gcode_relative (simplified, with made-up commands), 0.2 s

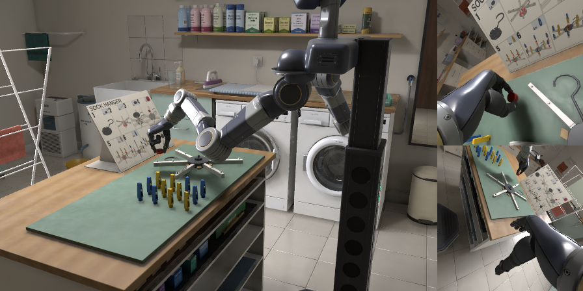R 270 -402 172, 0 0 -100, 70 71 0, 96, tips 15 -12 123, 21 106 124, 4 106 125, -13 107 122, -28 104 102. L 641 92 103, 1 0 -100, -95 -30 -1, 10, tips 15 -29 124, 15 -64 125, 7 -44 65, -10 -41 57, -22 -41 53. Base. Camera -249 1390 603, 42 -86 -30, -90 -43 -1

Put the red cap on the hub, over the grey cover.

T2 G91 G1 X-36.0 Y-45.0 Z-0.8 A-0.1 B0.2 C-0.4 S0.0
T2 M100 (middle) 0.0 -1.0 0.0
